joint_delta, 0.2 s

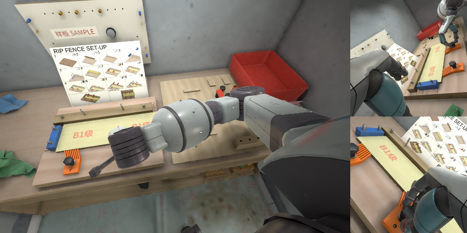R joints 64 33 -81 136 18 -102 83, 452 23 88, -1 1 -100, 100 8 0, 24, tips 20 36 153, 34 81 154, 9 80 154. L joints 84 77 -74 79 144 -74 -87, 636 512 240, 9 -34 -94, -22 91 -35, 119, tips 21 14 152, 30 -130 154, 6 -130 154. Torso joints 528. Base. Head -27 54. Camera 144 -33 654, 53 -27 -81, -46 -89 0

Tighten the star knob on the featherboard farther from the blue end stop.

R492478504493487450531499t501500499i500501500m500500500 L500500500499501499499500m500500500 B500500500 E500500
